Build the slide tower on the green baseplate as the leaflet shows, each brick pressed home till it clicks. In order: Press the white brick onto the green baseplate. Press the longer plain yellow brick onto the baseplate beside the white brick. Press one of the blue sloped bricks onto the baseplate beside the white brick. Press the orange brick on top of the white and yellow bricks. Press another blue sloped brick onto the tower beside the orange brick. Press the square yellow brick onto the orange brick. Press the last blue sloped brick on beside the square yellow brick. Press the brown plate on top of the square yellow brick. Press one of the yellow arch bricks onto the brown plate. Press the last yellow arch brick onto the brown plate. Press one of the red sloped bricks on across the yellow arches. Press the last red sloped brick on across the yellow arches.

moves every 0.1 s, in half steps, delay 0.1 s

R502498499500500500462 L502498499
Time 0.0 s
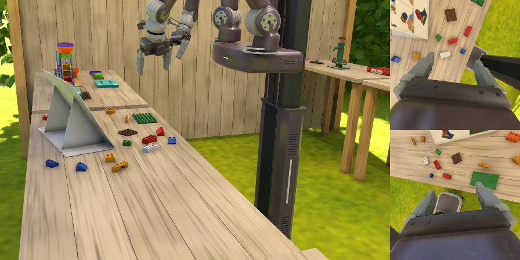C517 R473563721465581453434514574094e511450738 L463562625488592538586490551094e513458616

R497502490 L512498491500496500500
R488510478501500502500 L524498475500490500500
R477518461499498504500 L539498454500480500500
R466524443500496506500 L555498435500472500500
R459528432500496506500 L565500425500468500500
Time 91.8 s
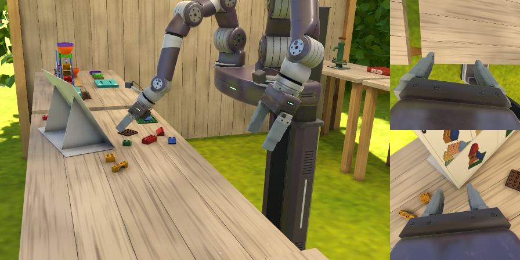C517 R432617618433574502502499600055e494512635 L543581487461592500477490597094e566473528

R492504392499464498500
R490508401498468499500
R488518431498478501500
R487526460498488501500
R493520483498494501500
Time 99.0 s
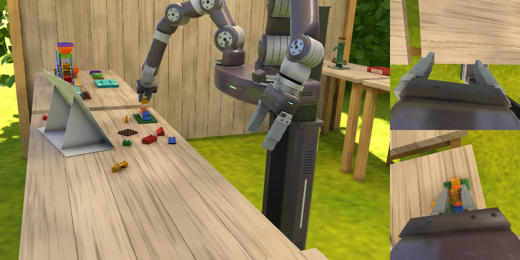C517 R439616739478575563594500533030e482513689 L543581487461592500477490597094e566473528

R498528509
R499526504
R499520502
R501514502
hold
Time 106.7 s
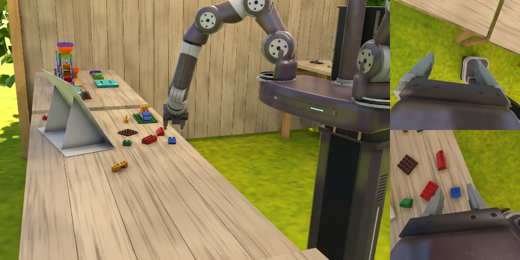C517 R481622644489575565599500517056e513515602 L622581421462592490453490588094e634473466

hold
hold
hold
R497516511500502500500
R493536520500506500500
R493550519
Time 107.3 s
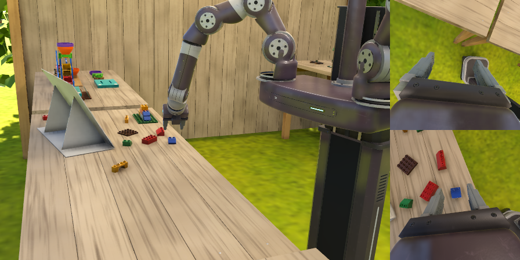C517 R480623645489575566599500517056e513516602 L623581420462592490453490588094e634473466

R494552510
R499544504
R501532502
R502518499
hold
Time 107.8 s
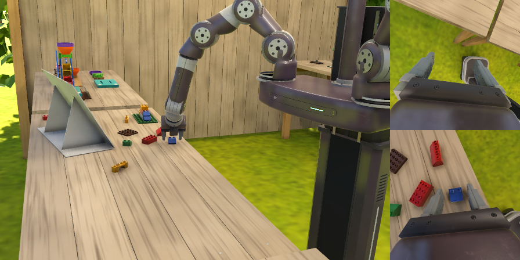C517 R479635647491575566599500514056e509528604 L622581421462592490453490588094e634473466

hold
R500498500500502500500
R500498500500502500460
R501498502500500500460
R501500502498500501460
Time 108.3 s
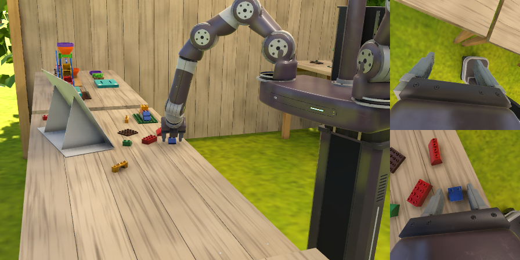C517 R479636647491575566599500514056e509529604 L622581421462592490453490588094e634473466

R501500502498500501469
R502500499500500500500
hold
hold
hold
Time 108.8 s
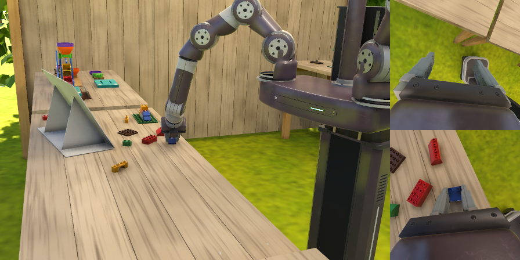C517 R479636647491575566599500514030e509529604 L622581421462592490453490588094e634473466

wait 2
R501484502
R501466502
R501450502
R500444500
R500450500
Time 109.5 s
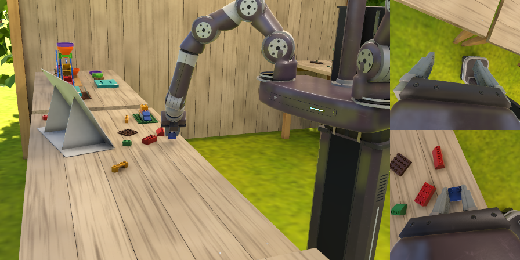C517 R479628647490575566599500514030e510523604 L622581421462592490453490588094e634473466

R501462502
R501480502
hold
hold
B500499499
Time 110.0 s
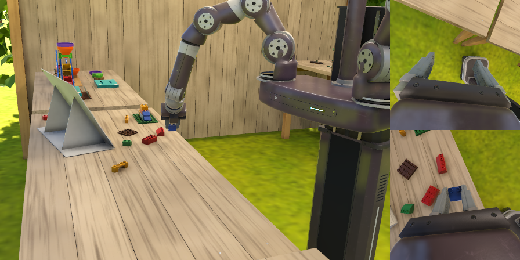C517 R479622647491575566599500514030e512516604 L622581421462592490453490588094e634473466

B497492495
B491479487
B484464478
B479454472
B478450470
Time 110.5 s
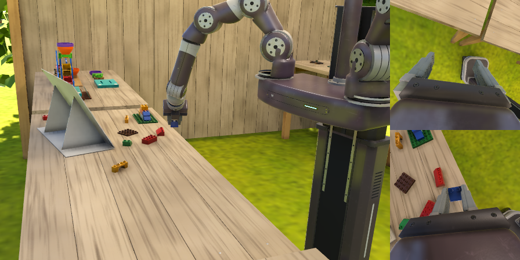C517 R481621659493574567599500510030e512516616 L616582427462592492456489589094e629473474

B479453472
B483461476
B489475484
B496489492
B503490494
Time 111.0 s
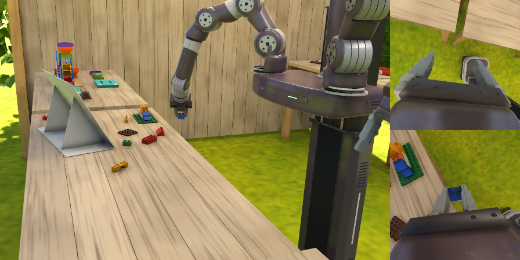C517 R487623697499575566600500501030e514516648 L600580454461592495465491593094e618473495

B511479488
B518465479
B522454473
B523449470
B523450471
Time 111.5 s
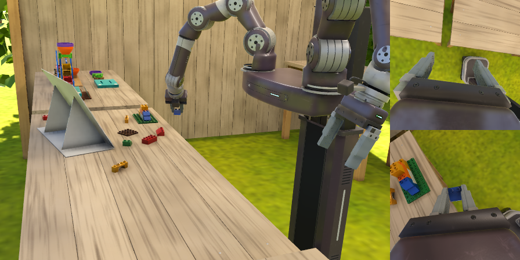C517 R482621710503575567600500495030e506516663 L581581461461592497470490595094e601473505

B520457475
B515468481
B508483490
hold
hold
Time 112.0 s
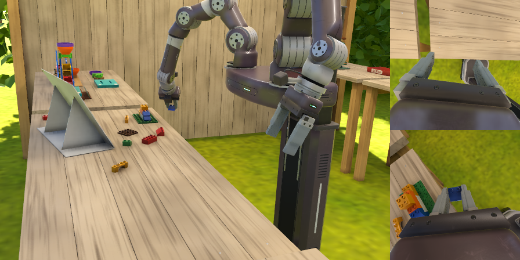C517 R474623735509575565599499488030e495516684 L553580479461592500477491597094e577473519

hold
hold
hold
hold
hold
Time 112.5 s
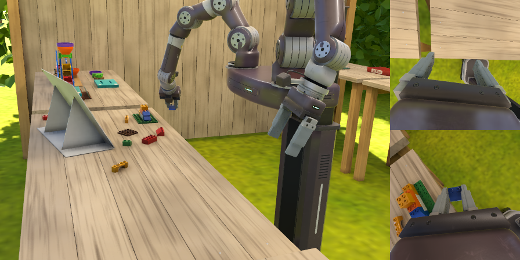C517 R474622734508575566599500488030e495516683 L554581478461592500477490597094e578473519

hold
R485492498500494500500
R464486495500486500500
R442478493500476500500
R425472491500470500500
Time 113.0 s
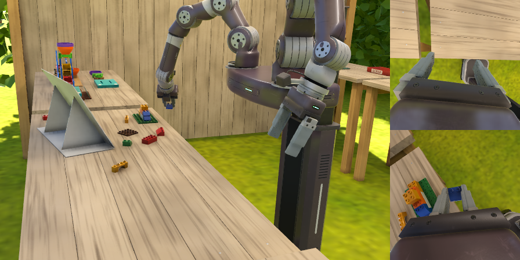C517 R471621733505575566600500492030e494515683 L554581478461592500477490597094e577473519

R414468490500466500500
R412468488500464500500
R414476490501466502500
R424488494501470502500
R447506502500478500500
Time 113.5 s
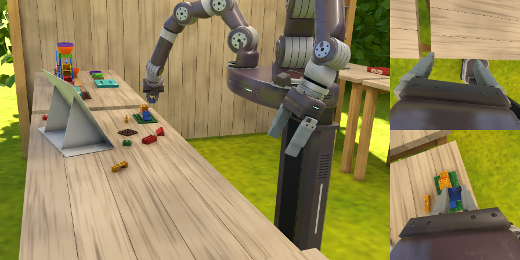C517 R447613730484574565597499524030e491512680 L554581478461592500477490597094e577473519

R471518508498488501500
R489514507
hold
hold
hold
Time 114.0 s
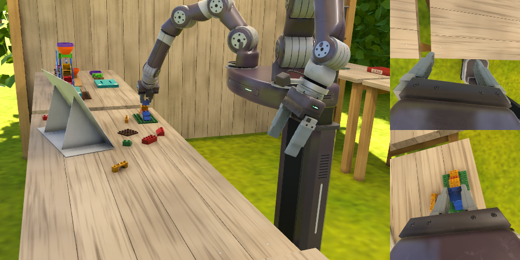C517 R441616731479575563595500532030e489515681 L554581478461592500477490597094e577473519

hold
R502500501
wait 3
R500502500
R500508500501498502500
R500518500
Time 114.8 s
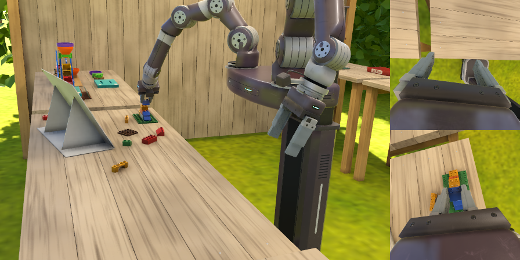C517 R441616731479575563595500531030e489516681 L554581478461592500477490597094e577473519

R501526502501498502500
R500524506
R500522506
R499516504
R502512501
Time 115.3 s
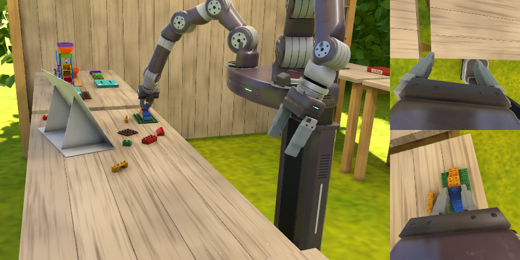C517 R441622732478574563595501533030e489521682 L554581478461592500477490597094e577473519

hold
R502502499
hold
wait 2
R502506501
R502512501
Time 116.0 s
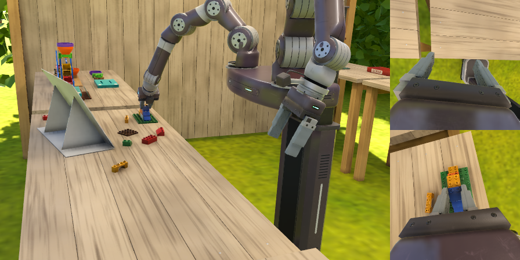C517 R441624732478574563594501533030e489523682 L554581478461592500477490597094e577473519

R504516501
R504520501498500499500
hold
R504516501
hold
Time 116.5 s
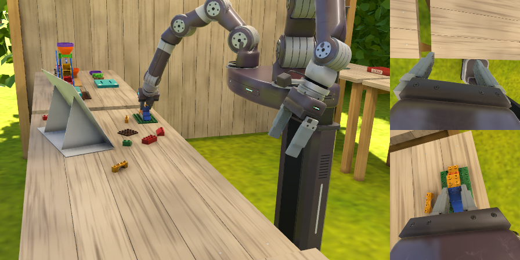C517 R441625732477574564594501533030e488524682 L555581478461592500477490597094e577473519

hold
R502508499
R502502499498500499514
R502500499
hold
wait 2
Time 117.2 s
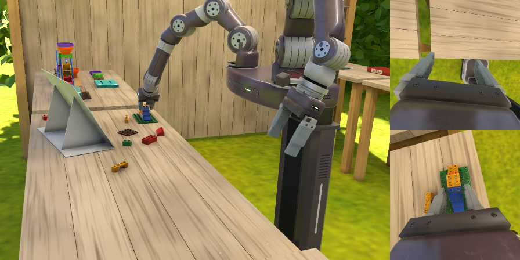C517 R441625732478574563594500533044e488524682 L554581478461592500477490597094e577473519

hold
R501498502
hold
hold
R502480499
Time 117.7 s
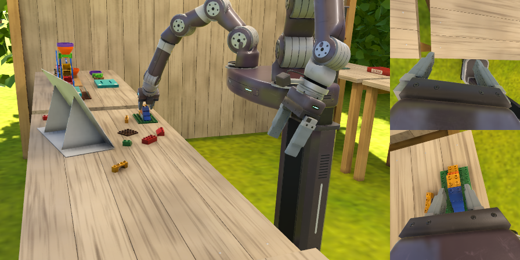C517 R441625732478575563594501533044e488523682 L554581478461592500477490597094e577473519

R501460496
R497448474500492500500
R494450448500486500540
R491470422500478500540
R491494405500474500539
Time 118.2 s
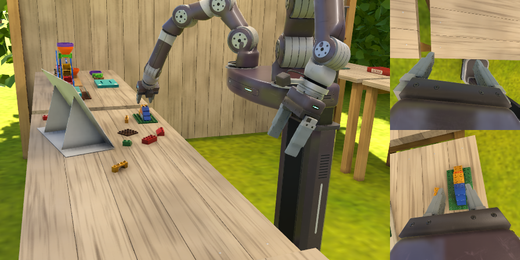C517 R440614724473574561592501539065e491515678 L554581478461592500477490597094e577473519

R489508397500472500500
R489510397500472500500
R489510397500472500500
R488508395500470500500
R488508395500470500500
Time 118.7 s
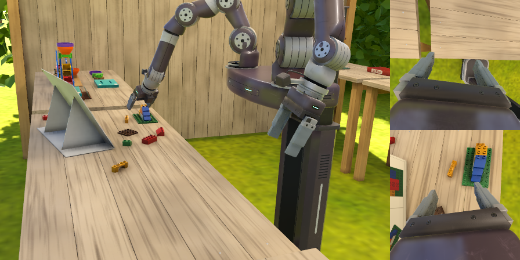C517 R437616698459574553579500561088e493513665 L554581478461592500477490597094e577473519

R489510397500470500500
R488514402498472501500
R485520413498476501500
R485528444498482501500
R487532475500490500500
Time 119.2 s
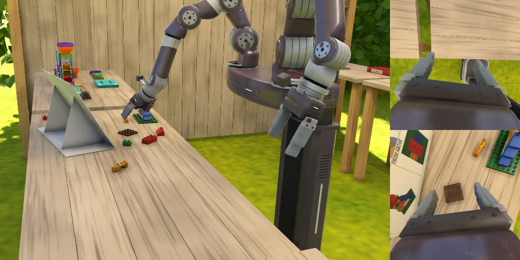C517 R434620673447574543563500578088e495515653 L554581478461592500477490597094e577473519

R492520494
R496506499498498501500
hold
hold
R502500501
